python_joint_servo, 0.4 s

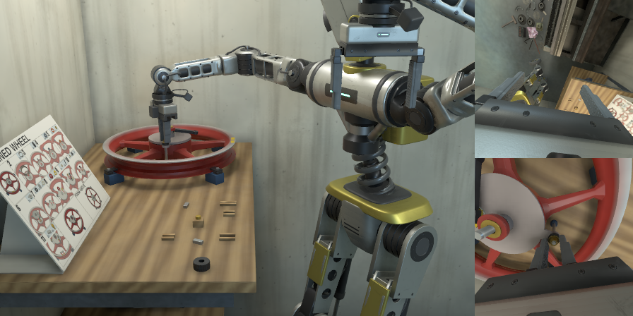R joints 18 93 -25 80 -86 84 166, 343 -595 130, 0 0 -100, -5 100 0, 22. L joints 161 60 -126 95 -55 115 -86, 340 350 433, 0 0 -100, 89 -46 0, 110. Torso joints 465. Base. Camera 930 961 616, -46 -83 -32, -87 49 -1
right.servo_j([0.322, 1.617, -0.442, 1.399, -1.508, 1.459, 2.899])
right.gripper.move(0.022)
left.servo_j([2.804, 1.049, -2.194, 1.657, -0.968, 2.013, -1.493])
left.gripper.move(0.110)
torso.move(0.465)
base.move(0.000, 0.000, 0.000)

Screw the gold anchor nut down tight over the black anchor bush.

right.servo_j([0.322, 1.617, -0.442, 1.398, -1.506, 1.458, 2.475])
right.gripper.move(0.021)
